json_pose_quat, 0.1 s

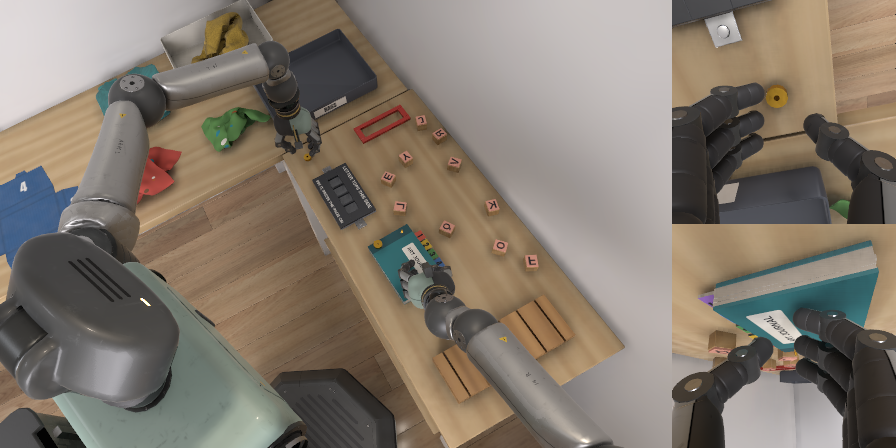R 505 -36 854, 39 55 -74, -82 57 -2, 16, tips 0 -18 145, 23 16 146, 0 16 146, -23 16 147. L 581 425 850, -1 1 -100, -80 60 1, 31, tips 0 25 145, 23 -24 147, 0 -23 146, -23 -23 147. Base. Camera 191 -289 1892, 24 41 -88, 68 -72 -15
{"right": {"position": [0.505, -0.036, 0.854], "rotation": [0.321, -0.438, 0.824, 0.161], "gripper": 0.016, "thumb": [0.000, -0.018, 0.145], "index": [0.023, 0.016, 0.146], "middle": [0.000, 0.016, 0.146], "ring": [-0.023, 0.016, 0.147]}, "left": {"position": [0.581, 0.425, 0.850], "rotation": [0.002, 0.446, -0.895, -0.005], "gripper": 0.031, "thumb": [0.000, 0.025, 0.145], "index": [0.023, -0.024, 0.147], "middle": [0.000, -0.023, 0.146], "ring": [-0.023, -0.023, 0.147]}, "base": [0.000, 0.000, 0.000]}

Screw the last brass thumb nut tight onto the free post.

{"right": {"position": [0.505, -0.038, 0.847], "rotation": [0.321, -0.438, 0.824, 0.158], "index": [0.023, 0.022, 0.150]}, "left": {"position": [0.583, 0.420, 0.843], "rotation": [0.004, 0.397, -0.918, -0.001], "index": [0.023, -0.024, 0.146], "middle": [0.000, -0.024, 0.146], "ring": [-0.023, -0.023, 0.146]}}
